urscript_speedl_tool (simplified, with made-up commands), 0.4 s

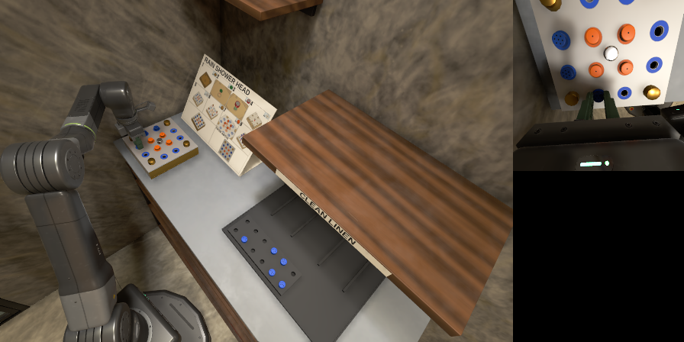R -381 739 658, 0 100 0, 67 0 -74, 19. Base. Camera 803, 8 79 60, 100 -10 0

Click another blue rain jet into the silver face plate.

speedl(in_tool([0.000, 0.001, -0.005, 0.00, 0.00, 0.00]), a=5)
rq_move(177)
set_base([0.000, 0.000, 0.000])
